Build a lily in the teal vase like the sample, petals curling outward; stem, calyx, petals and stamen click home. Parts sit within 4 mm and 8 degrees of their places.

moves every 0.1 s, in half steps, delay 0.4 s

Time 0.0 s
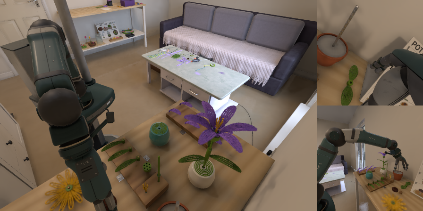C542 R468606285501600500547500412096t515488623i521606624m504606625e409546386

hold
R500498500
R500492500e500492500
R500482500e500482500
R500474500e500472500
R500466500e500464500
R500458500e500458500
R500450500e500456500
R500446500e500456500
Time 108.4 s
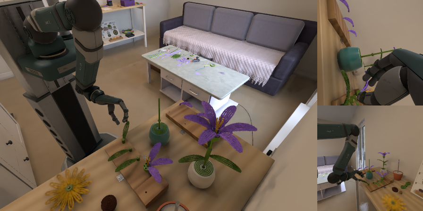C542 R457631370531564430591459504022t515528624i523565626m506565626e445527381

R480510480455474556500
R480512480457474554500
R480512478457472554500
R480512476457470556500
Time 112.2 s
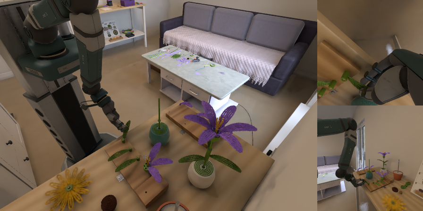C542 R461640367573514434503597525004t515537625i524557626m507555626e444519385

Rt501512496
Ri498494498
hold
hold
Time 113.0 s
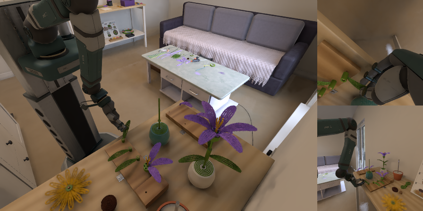C542 R461640367573514434503597525001t515538624i524554626m506554625e444518385

R516450496502500500500
R530430496
R544408496504498498500
R552394494506500498500
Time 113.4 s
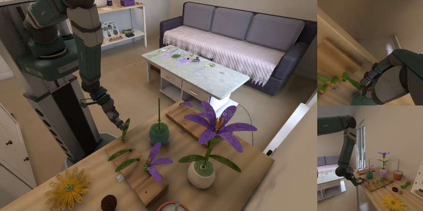C542 R461636368573514434503597525000t515538624i524554626m506554625e441512387

R558386493508500498500
R558384495506500500500
R560386501506498500500
R562390507506498498500
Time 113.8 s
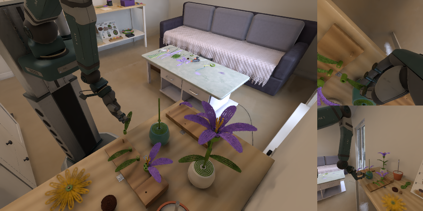C542 R468620367574515434504596527000t515539624i524553625m506554625e430492397

R566398519506494498500
R570408531506492500500
R568430539504490500500
R562456537502490500500
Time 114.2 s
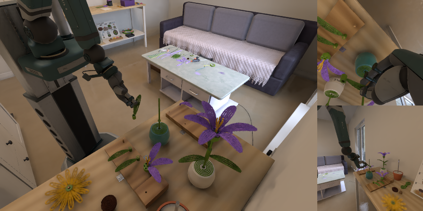C542 R479596366574519436504595532000t515539624i524553625m506554625e411475410

R548490518
R532512502500498500500
R516516498
hold
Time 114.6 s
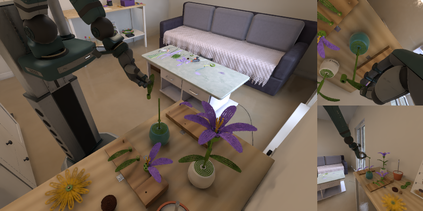C542 R493579372578520441502593535000t515539624i524553625m506554625e403471417

hold
hold
R498506500500500500500
R498510502502500502500
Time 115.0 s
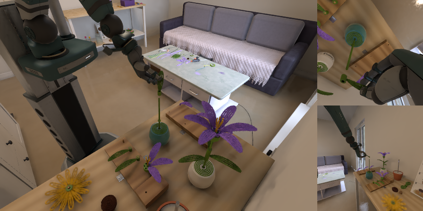C542 R499580373579521442502593536000t515539624i524553625m506554625e407473416

R496512502
R496512502502500502500
hold
hold
